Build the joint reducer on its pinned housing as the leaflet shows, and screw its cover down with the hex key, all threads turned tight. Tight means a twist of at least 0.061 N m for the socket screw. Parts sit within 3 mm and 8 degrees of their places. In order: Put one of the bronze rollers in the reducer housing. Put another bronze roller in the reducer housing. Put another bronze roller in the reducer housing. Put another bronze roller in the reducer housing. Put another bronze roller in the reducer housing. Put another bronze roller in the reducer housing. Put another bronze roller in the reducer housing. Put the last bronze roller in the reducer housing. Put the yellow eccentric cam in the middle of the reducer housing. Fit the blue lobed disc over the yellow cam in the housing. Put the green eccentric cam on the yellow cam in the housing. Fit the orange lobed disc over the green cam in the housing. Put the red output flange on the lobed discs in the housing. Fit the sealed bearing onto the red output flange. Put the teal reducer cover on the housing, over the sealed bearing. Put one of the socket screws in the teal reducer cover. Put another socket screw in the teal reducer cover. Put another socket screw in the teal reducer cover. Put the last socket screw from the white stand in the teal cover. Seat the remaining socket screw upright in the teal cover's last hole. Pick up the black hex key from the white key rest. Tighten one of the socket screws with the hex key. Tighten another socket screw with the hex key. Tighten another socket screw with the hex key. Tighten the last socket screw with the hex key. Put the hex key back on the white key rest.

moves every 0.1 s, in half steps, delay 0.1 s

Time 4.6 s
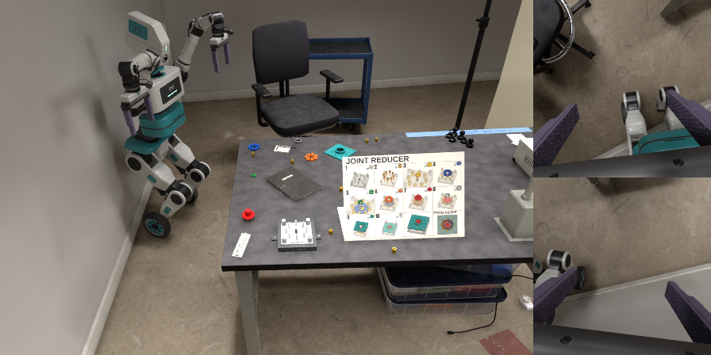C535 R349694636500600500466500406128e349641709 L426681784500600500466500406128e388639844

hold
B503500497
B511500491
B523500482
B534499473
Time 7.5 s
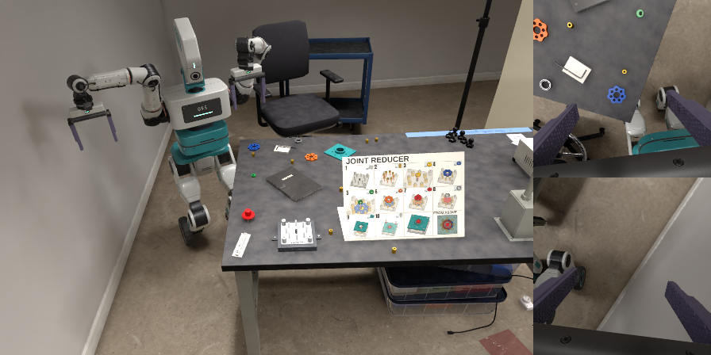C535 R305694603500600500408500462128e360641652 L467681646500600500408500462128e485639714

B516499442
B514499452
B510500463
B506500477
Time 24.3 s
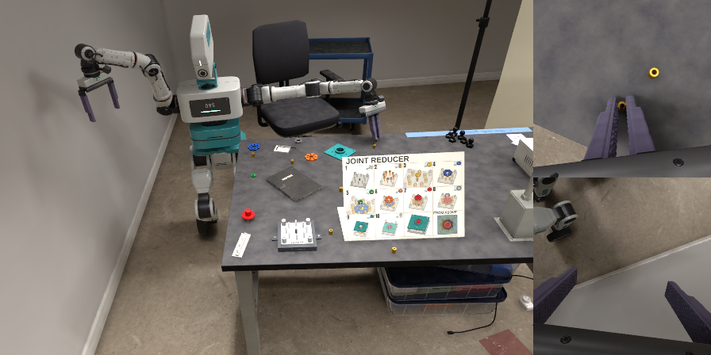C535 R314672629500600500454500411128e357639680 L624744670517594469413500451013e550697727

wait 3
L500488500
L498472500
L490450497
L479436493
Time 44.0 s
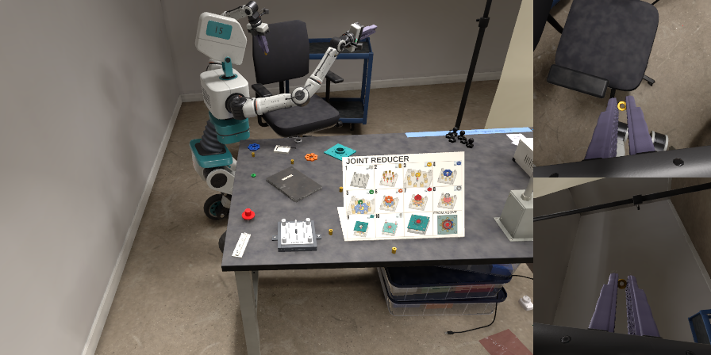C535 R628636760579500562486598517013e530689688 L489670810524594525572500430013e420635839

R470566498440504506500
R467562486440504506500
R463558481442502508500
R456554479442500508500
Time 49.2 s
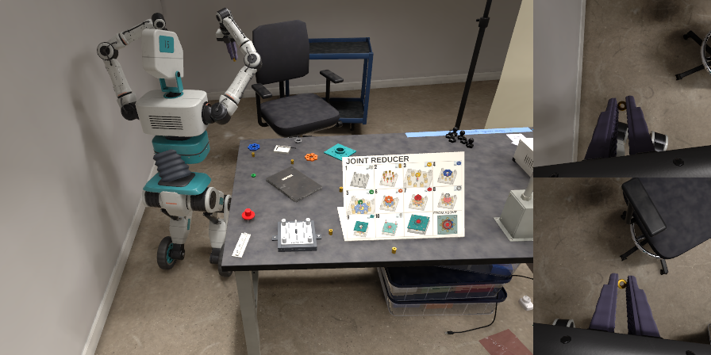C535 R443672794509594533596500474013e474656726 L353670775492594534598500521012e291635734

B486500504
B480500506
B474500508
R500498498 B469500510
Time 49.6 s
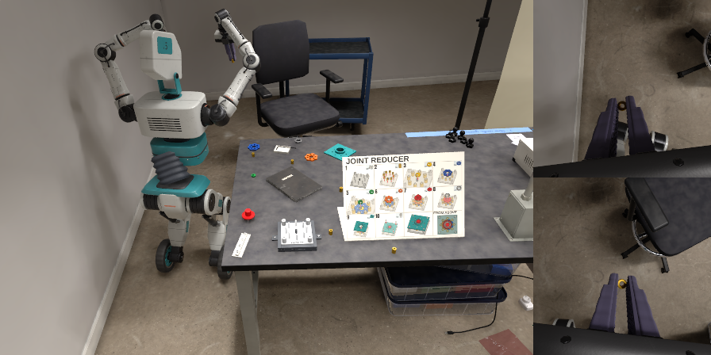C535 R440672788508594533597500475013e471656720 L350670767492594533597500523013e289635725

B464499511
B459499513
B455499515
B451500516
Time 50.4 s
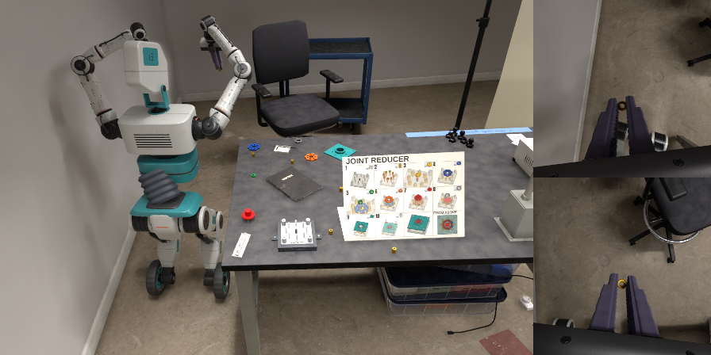C535 R423672751505594534599500485013e461656687 L336670722489594533595500532013e279635674

R498500500 L498500500 B434499521
R500500500 B432499522
B430498522
B429498522
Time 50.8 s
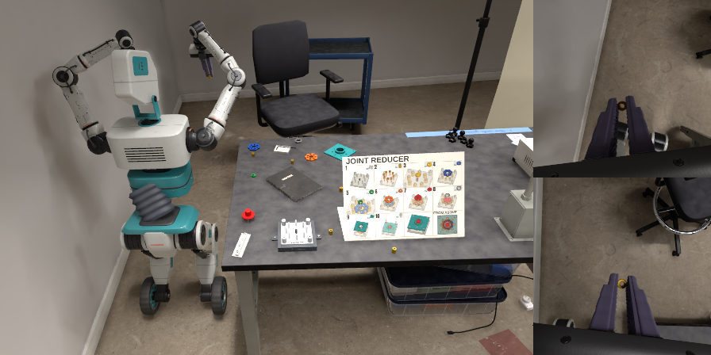C535 R413672724503594534600500491013e455656663 L328670690487594532592500538013e274635638

B428499522
B428499522
B428498523
B429498523
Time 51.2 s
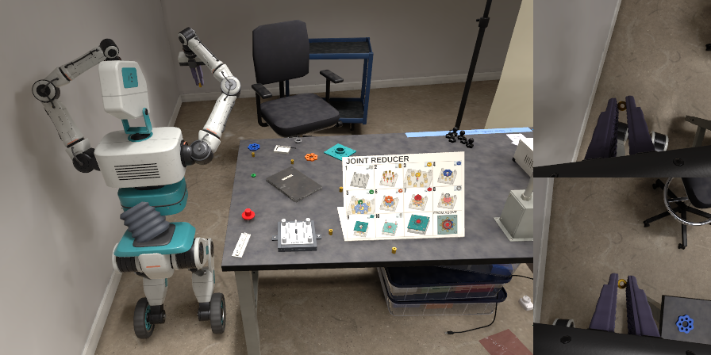C535 R405672695500594534600500498013e451656637 L322670655484594531589500545013e272635600

B430499522
B432499521
B435499520
B437499520
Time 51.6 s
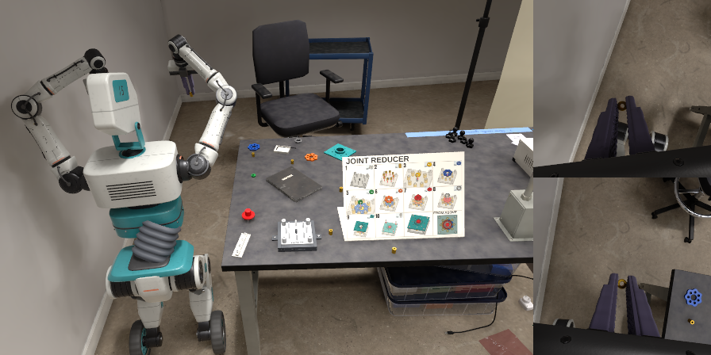C535 R399672668498594534600500505013e449656613 L319670622482594530586500551013e273635564

B440499519
B443499518
B447499516
B451499515
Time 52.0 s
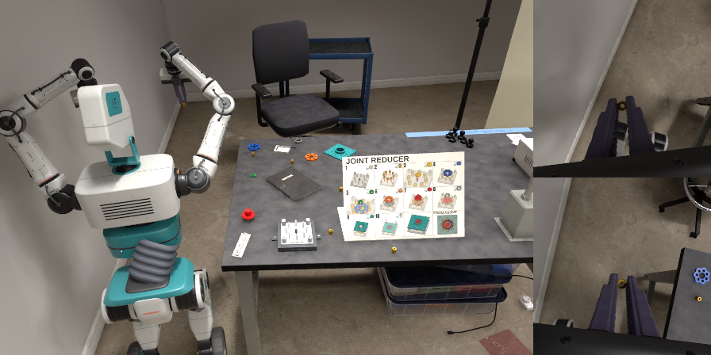C535 R396672644496594534599500510013e449656592 L319670594481594529583500555013e276635533

B455499514
B460500513
B466500511
L500500502 B471500509
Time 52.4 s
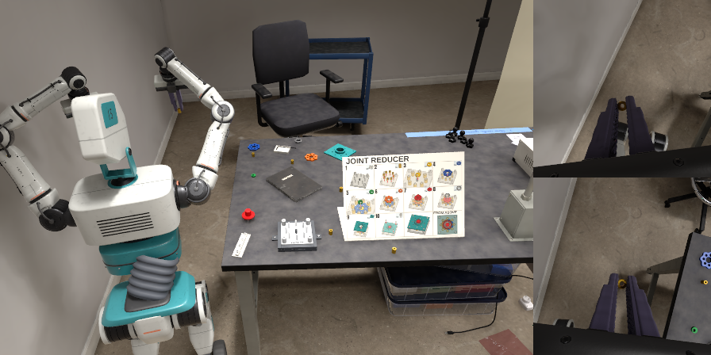C535 R394672627495594534599500514013e449656578 L319670574480594528581500559013e279635512

B476500507
B481500506
B487500504
B493500502
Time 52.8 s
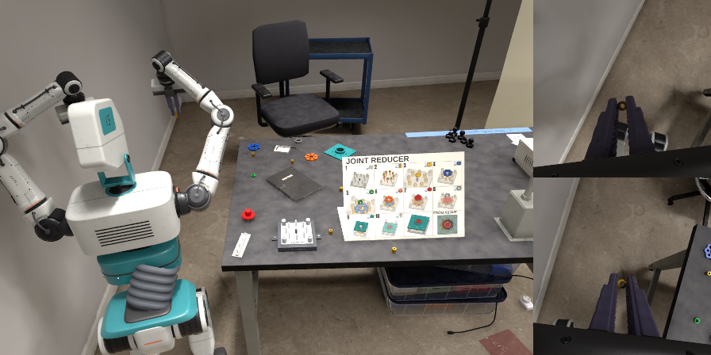C535 R394672619494594534599500516013e450656570 L319670564479594528580500560013e280635501

B497500502
B495500506
B489500513
B482499520
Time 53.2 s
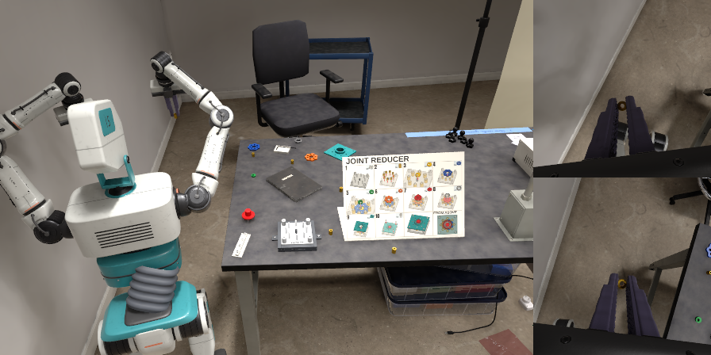C535 R392672618493594533598500518013e449656569 L318670561478594527579501562013e281635497

B476499528
B470499534
B464499541
B458498547
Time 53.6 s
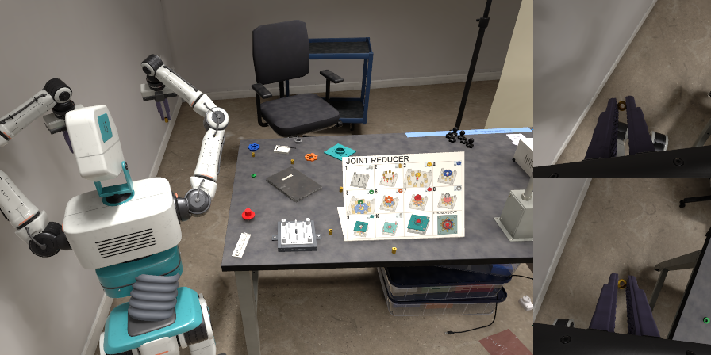C535 R382672606490594532596500528013e443656564 L315670543476594524572500570013e284635475

R500498498 L500498496 B453498552
B449498557
L500500498 B446497563
B442496567
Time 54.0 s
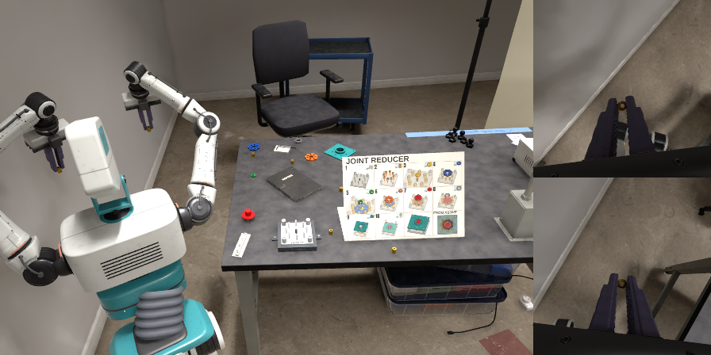C535 R367672585485594530589500545013e435656554 L313670510472594520558500581013e294635438

R500500500 B438496571
B435496574
B433495577
B431495579
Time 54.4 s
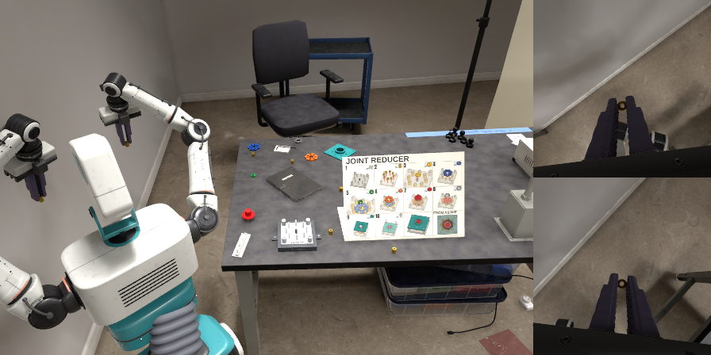C535 R355672554478594526577500564013e428656540 L319670469468594513538500592013e317635394

B430495580
B429494581
R500500500 B429494581
B429495580
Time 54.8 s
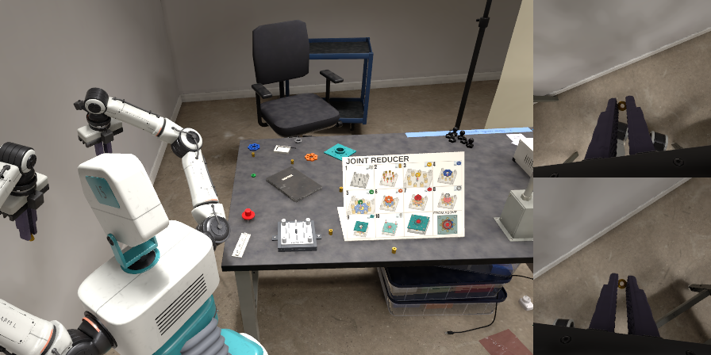C535 R350672518473594520558500581013e424656523 L337670426466594505514500599013e354635354

L500500500 B430495579
B432495578
B435495576
B437496572
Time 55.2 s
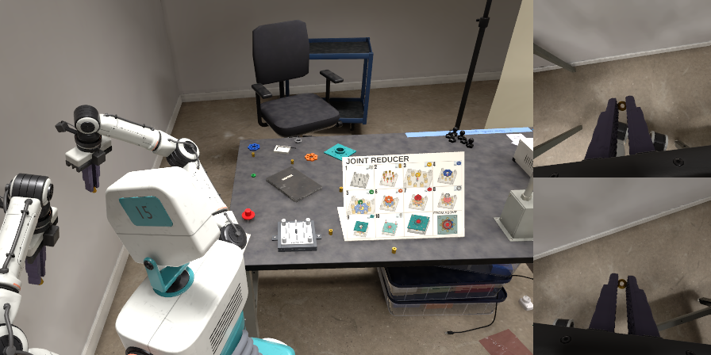C535 R354672483468594513537500593013e425656505 L363670391466594497490500599013e397635325

B440496568
B444497564
R500500502 B448497560
B452498555
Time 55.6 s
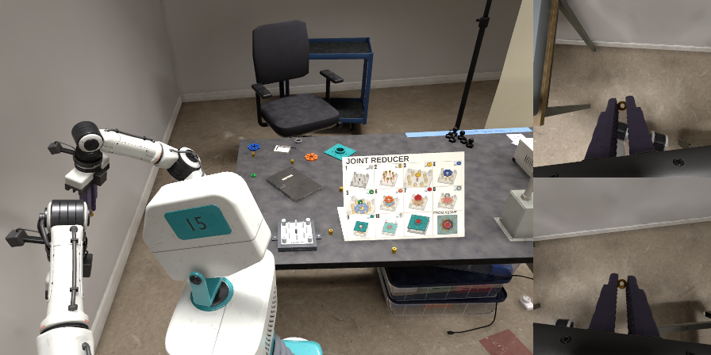C535 R364672455467594506518500598013e429656492 L391670367467594490470500595013e437635309

B457498550
R500500502 B462498543
L498500502 B468499537
B474500530
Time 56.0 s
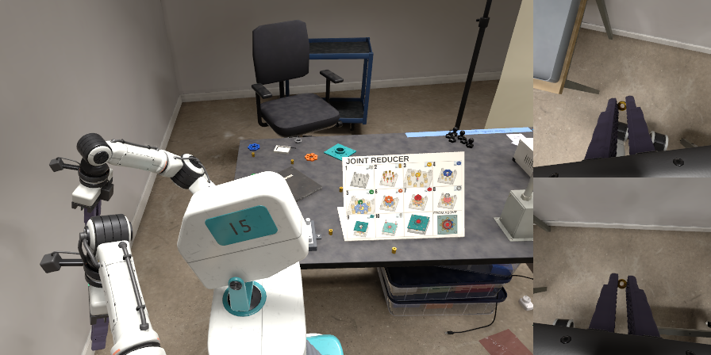C535 R374672438466594501504500600013e433656483 L413670354469594485457500590012e467635303

B479500523
B485500516
R500500504 L498500504 B492500510
B496500501
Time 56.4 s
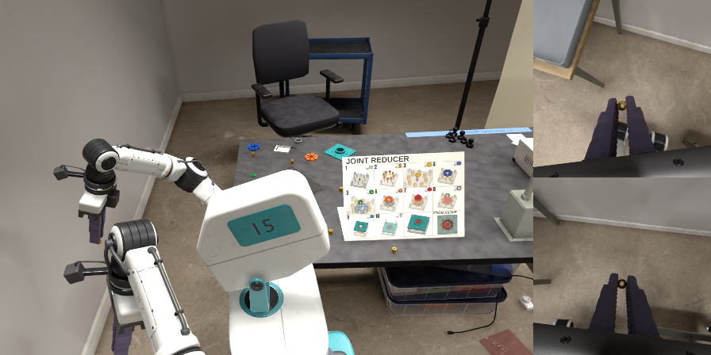C535 R379672432466594499499500600013e435656480 L422670350470594483452500588013e478635302

B491500490
B480500477
R506498502 B467501465
B456502454
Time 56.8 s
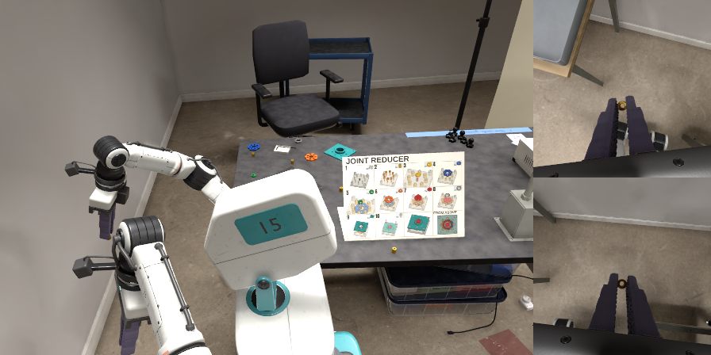C535 R389672441466594502505500600013e449656485 L427670356469594485458500591012e480635305

B448503444
R502498502 B442503437
B438503433
B437504432
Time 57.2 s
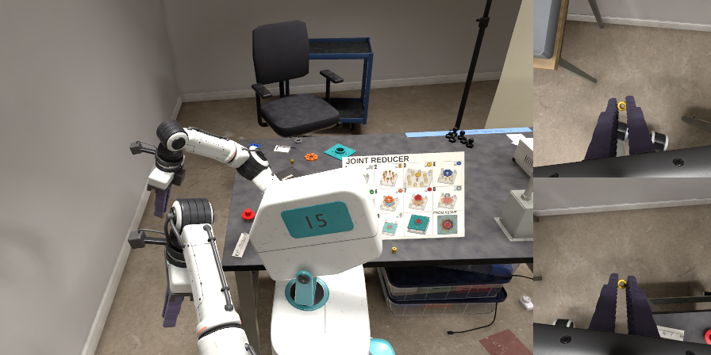C535 R426672462467594508524501597013e493657494 L447670372467594491476501597012e490635311

L500500500 B438504433
B441504436
B447503442
B455502450
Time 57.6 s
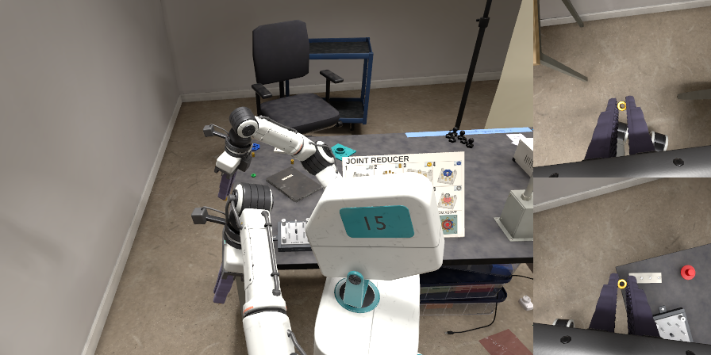C535 R468672476469594514542501591013e540657494 L471670383465594498496500600013e501635315

B464502461
R496502498 B475501473
L498500498 B487500486
R494502498 L496500498 B497500494
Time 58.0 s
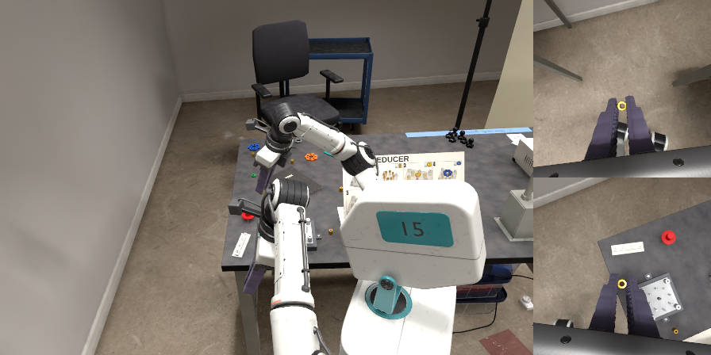C535 R488672478470594517550501586013e561657491 L483669386465594501505500600012e506635316

L496502500 B502500492
B503500484
R502500502 B502500474
R504500504 B502500465
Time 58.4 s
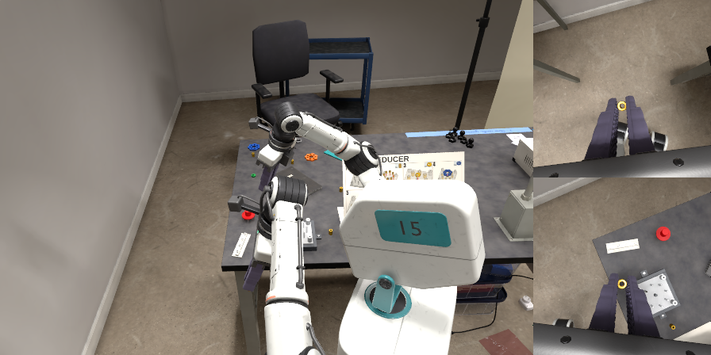C535 R491672483471594518554500584013e565656491 L482670391466594503509500600012e502635320

B502500457
L500500502 B503499450
B504499444
B504500438
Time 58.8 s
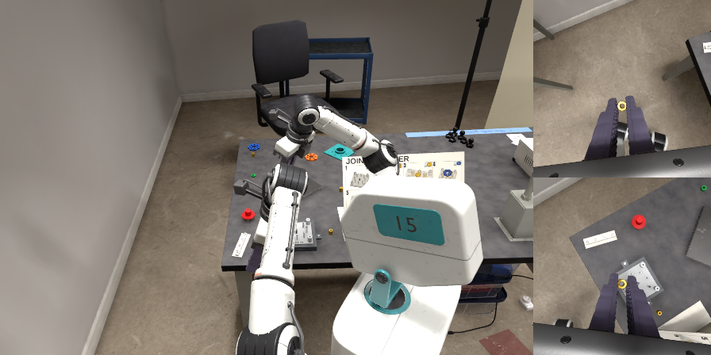C535 R507672495474594522566500575013e581657493 L484670406467594508524500597012e493635333

B505500432
B505500428
R502500502 B506500425
B506499422
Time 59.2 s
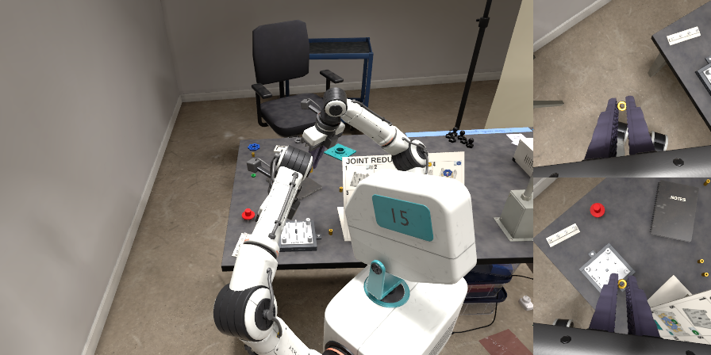C535 R533672509480594527581500558013e605657490 L490670427469594515545500589012e483635353

B506499421
B506500421
B506500421
L500500500 B505499422
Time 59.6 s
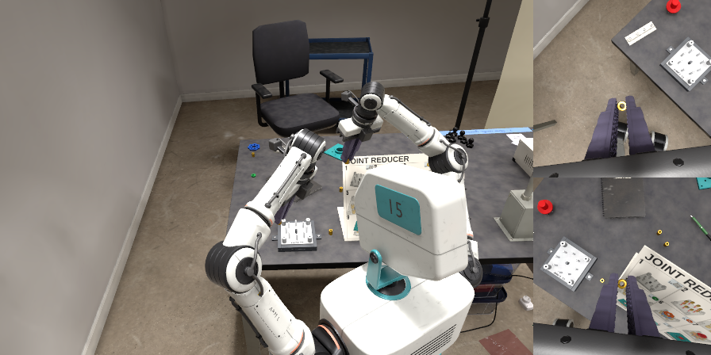C535 R564672516487594532593501537013e629657480 L502670447474594522565500576013e477635378

B505499425
B505500428
B505500433
B505500438
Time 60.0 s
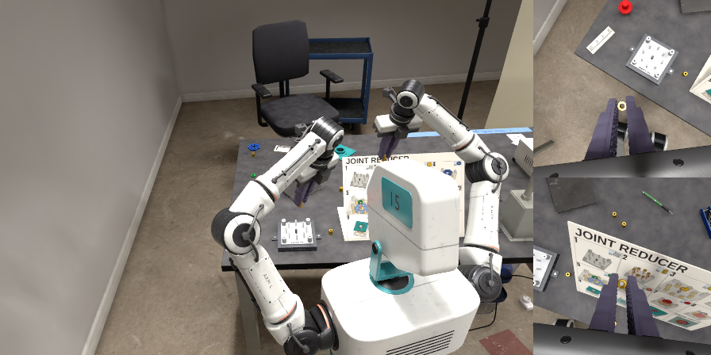C535 R593672517494594534599501515013e649657467 L518670463479594528581500559013e478635401

B504500444
R498500500 B504500451
L498500498 B503500458
B502500466
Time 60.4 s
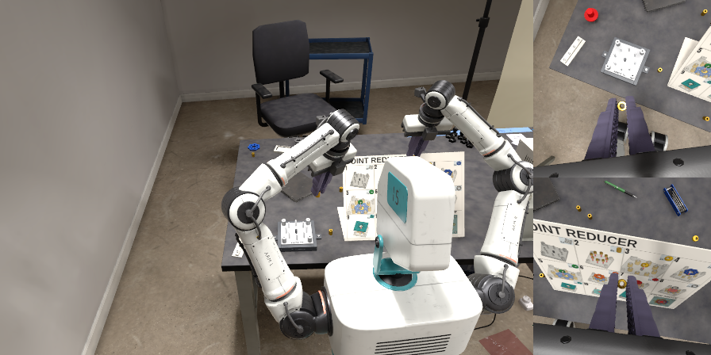C535 R613672513500594534600500499013e660657455 L530670472484594530589500546013e481635416

B502500475
B502500484
R496500502 L498500500 B501500492
hold
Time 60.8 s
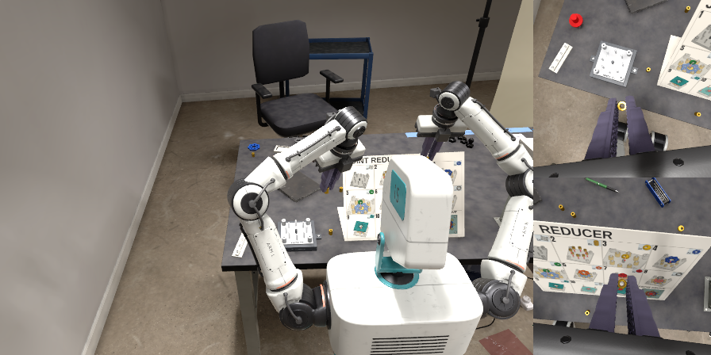C535 R620672511502594534600500494013e663657451 L535670475486594531591500541012e483635422

hold
hold
R502500500
hold
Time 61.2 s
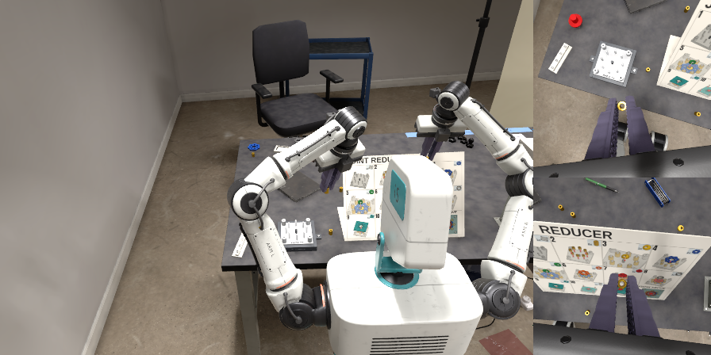C535 R620672511502594534600500494013e663657451 L535670474486594531591500541013e482635422

hold
R484508497500496500500e500496496 L489500517
R465518492500492500500e497490492 L477498538
R439530488500488500500e493482488 L456498565
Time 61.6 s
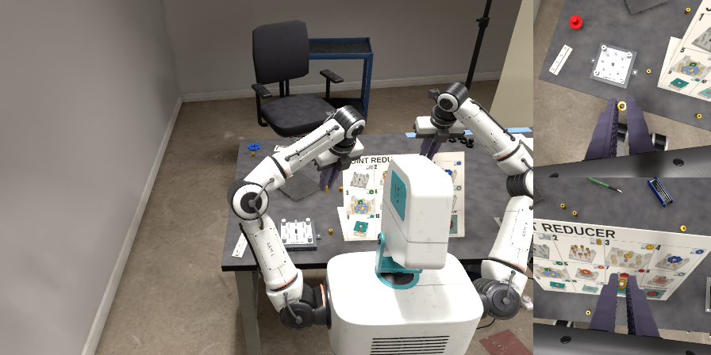C535 R616674510501594534600500497013e663656450 L532669478486594531591500541012e482636423

R415540484500482500500e485478487 L442496590
R400550479500478500500e476486502 L433496605
R394554477500476500500e469500518 L429496609502500500500
R392554479500476502500e464506527 L431496607
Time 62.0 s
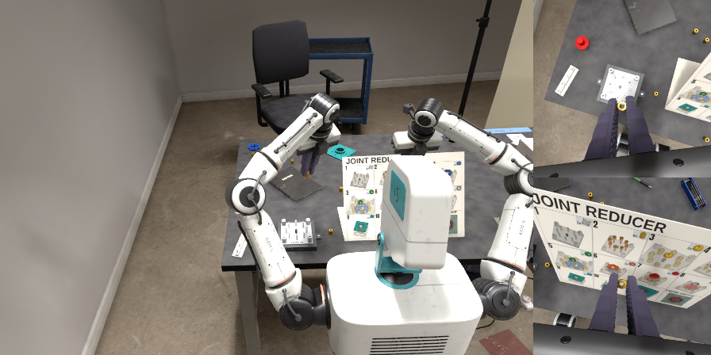C535 R595685506497594534599499512013e658653450 L518669500487594530591500541013e480640433

R390554480498474502500e458506529 L437496599
R390556482498472502500e452508529 L453496573
R393558485500468502500e448518536 L469498548
R393558487500466502500e445528540 L486498523
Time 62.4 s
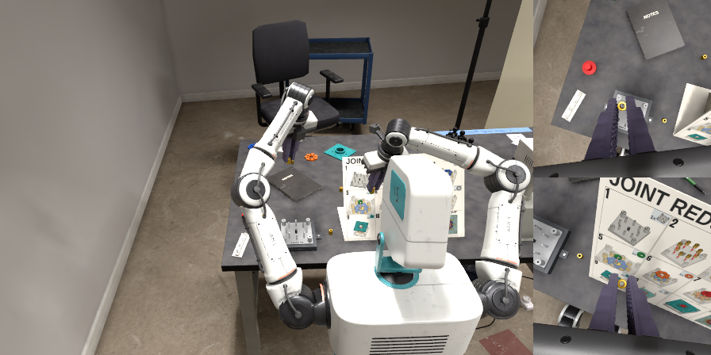C535 R571697502489594532594500533013e647655457 L507668516487594531591500541013e483644441

R391558487500468502500
R393558489502470500500
R395560491502470500500
R395562493500474502500
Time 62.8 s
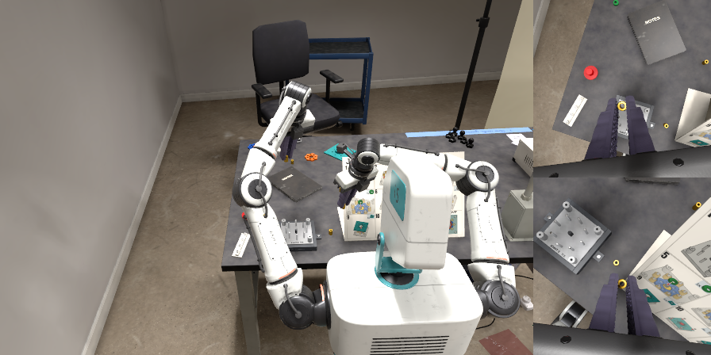C535 R547711499482594528584499555013e631661465 L507668517486594532591500541013e484644441

R395562495500478502500e425530517
R401560495502480502500e424526509
R412554496502482502500e430528505
R436540498500486502500
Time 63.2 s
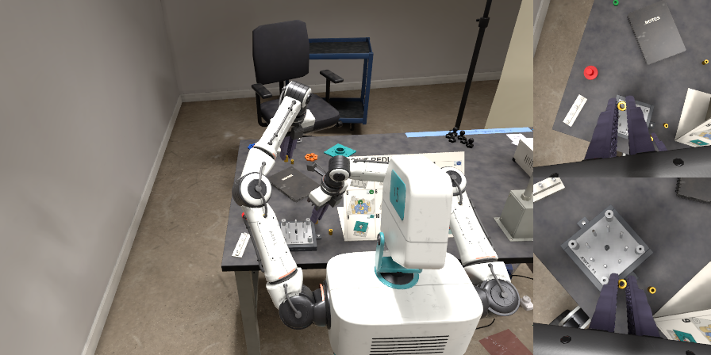C535 R525724497478594525574500567013e614668467 L507668517486594531591500541013e483644441

R460524501500492502500
R482510501
hold
hold
